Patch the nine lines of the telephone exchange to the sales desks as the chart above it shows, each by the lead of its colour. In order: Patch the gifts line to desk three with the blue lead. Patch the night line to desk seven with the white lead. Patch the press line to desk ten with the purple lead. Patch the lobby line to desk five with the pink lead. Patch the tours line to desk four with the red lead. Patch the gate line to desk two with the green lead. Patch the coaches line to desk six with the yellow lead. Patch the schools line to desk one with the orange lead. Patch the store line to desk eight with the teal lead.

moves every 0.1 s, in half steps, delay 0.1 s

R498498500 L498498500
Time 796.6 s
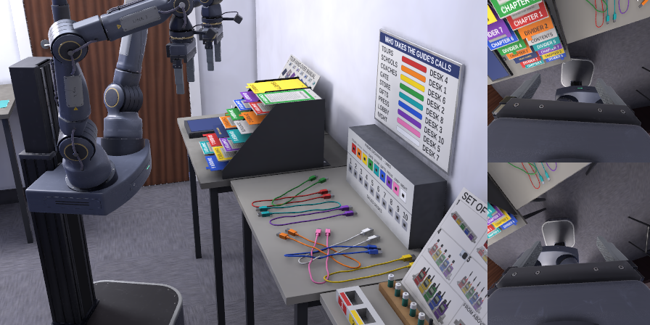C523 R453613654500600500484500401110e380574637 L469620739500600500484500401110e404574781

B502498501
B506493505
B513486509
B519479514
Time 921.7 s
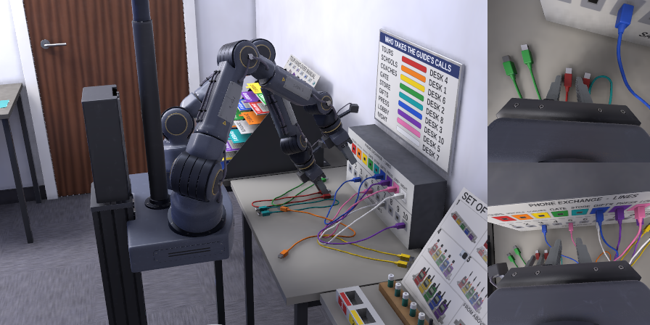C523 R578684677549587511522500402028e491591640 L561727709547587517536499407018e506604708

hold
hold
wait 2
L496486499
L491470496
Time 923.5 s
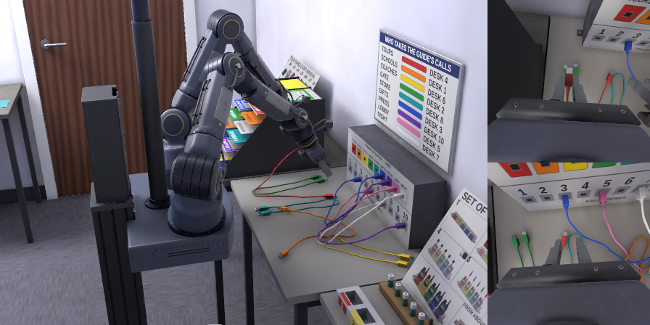C523 R560706697549587510521499402028e479606659 L549696737549586511523500403014e480581707

R488510509
hold
hold
hold
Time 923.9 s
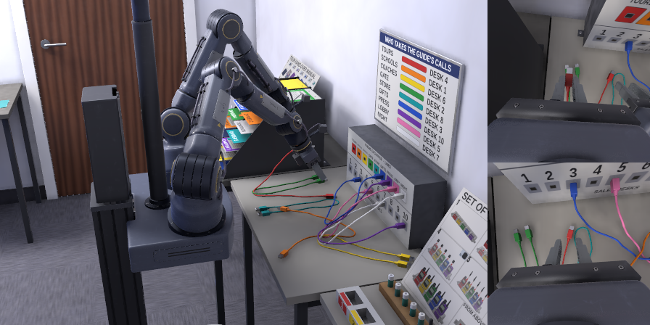C523 R558708699549587511521500402028e478608660 L549696737549586511523499403014e480581707

hold
hold
R499498496 L500498498
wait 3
L489506498
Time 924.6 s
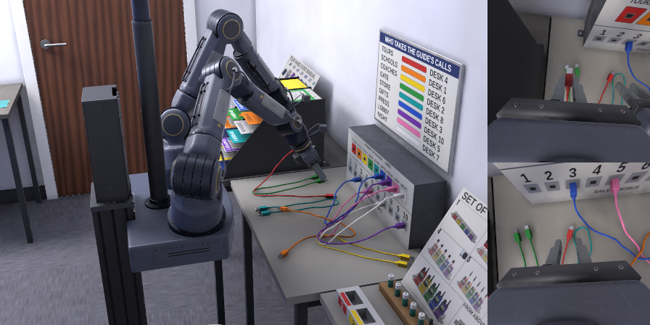C523 R558708699549587511521500402028e478607660 L549696737549586511523499403014e480581707

L479516499
L466528502
L458536504
L458532504e460524594
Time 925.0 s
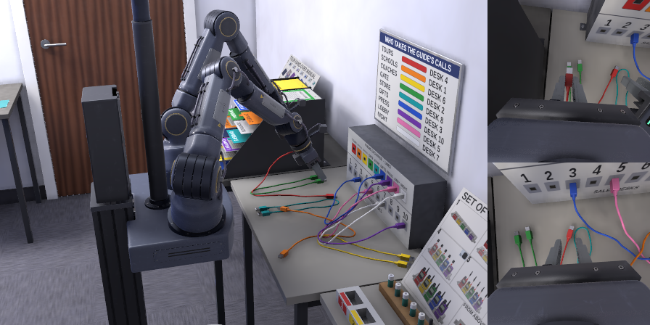C523 R558708699549587511521500402028e478607660 L543702738549586511523500403014e475583721

L466526502e469522571
L479518497e482518545
L487508499e491510523
Le497504507
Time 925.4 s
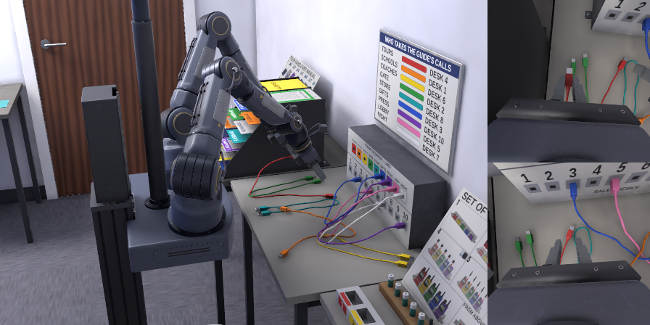C523 R558708699549587511521500402028e478607660 L538706739549586511523499403014e470587732

hold
hold
hold
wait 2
R500500500500506500500 L489498496
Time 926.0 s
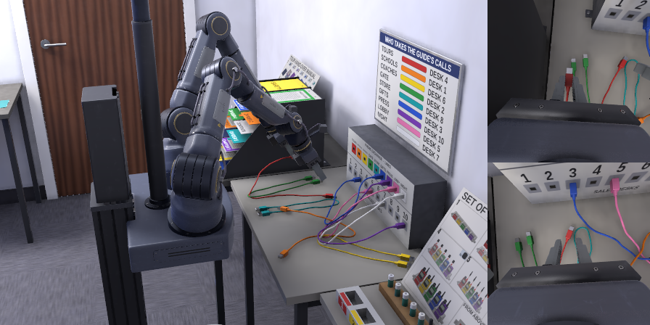C523 R558708699549587511521500402028e478607660 L538706739549586511523499403014e470587732

R502504501500514500497 L478498493
R505510505500528500500 L461498491
R510518506501542498500 L450498487
R514532509501550498496 L456498490
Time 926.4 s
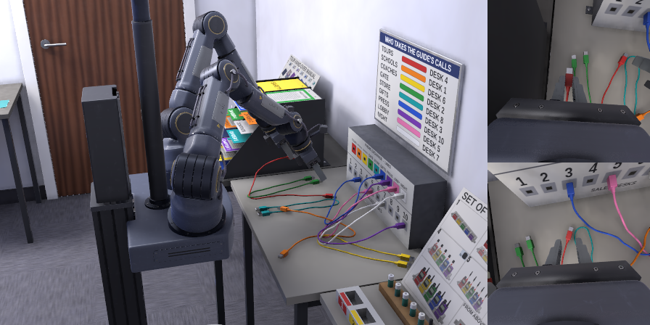C523 R559710700550587503506500400025e475615665 L532706737549586511523500403014e463587735

R516546508500550500500 L471498490
R521562501500532500500 L486500493
R519566495500512500500
R515550492
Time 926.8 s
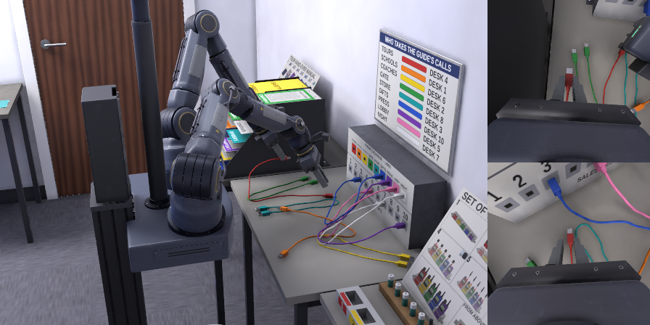C523 R563721702549586489478500402021e478631671 L527706736549586511523499403014e460587737

R509532496
R501512498502498500497
R499504494
R499502494500500500479
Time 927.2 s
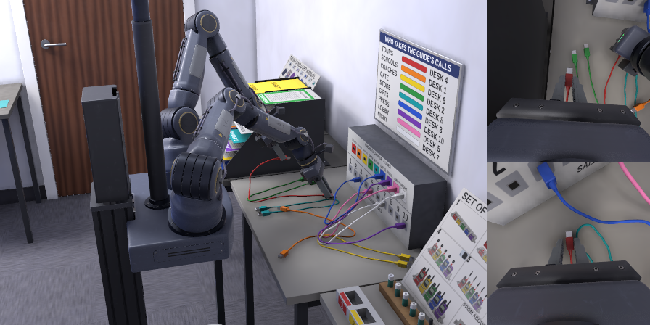C523 R564727701549587489478500402021e480634671 L527706736549586511523499403014e460587737

R499500496
hold
hold
hold
R496490499
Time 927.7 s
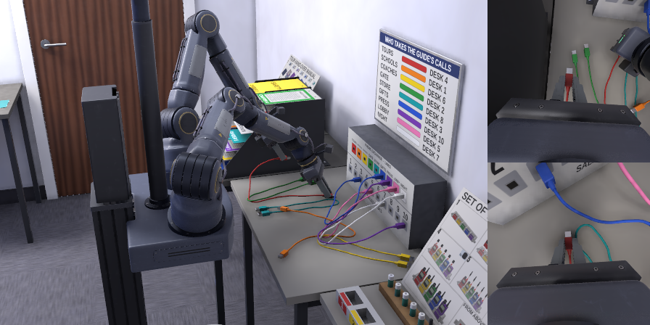C523 R564727701549587489478500402014e480634671 L527706736549586511523499403014e461587737

R492476500
R486452501 L501496498500494500500
R482432500500498500500 L507494496500484500500
R492418494502492500500 L521490493500470500500
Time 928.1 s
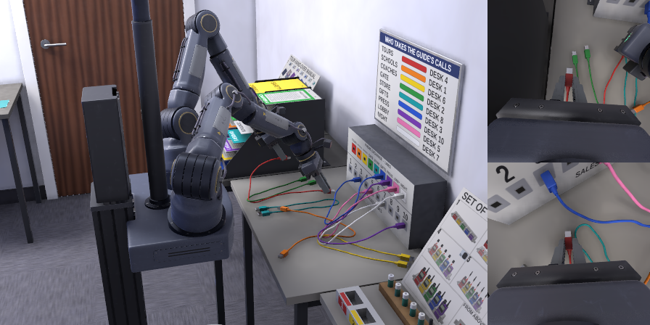C523 R562718701549587489479500402014e477627670 L528706736549586513528499404014e462586735

R512420481500484500500 L533486490502460500500
R539426466500472500500 L552478484502452500500
R559438455500462502500 L564472477500458500500
R569444451500458502500 L573468469499490502500
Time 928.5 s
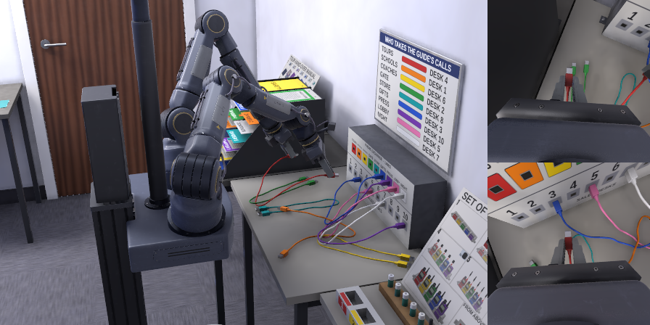C523 R569703695550587499498500400014e482611661 L538702733542586528555499417014e472586728

R565450454500460500500 L574470464500526500500
R548488466500472500500 L561476469500546498500
R534532480500482500500 L546480477500548498500
R523562493 L530486487500536498500
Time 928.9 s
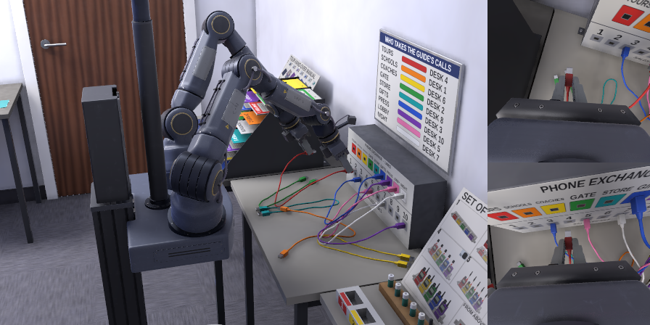C523 R580701688548587510520500402014e496605651 L551697727548586516533499406014e473586728

R514564499 L516492490500522500500
R513546501 L504494493500510500500
R515526501 L499496496500504500500
R510508500
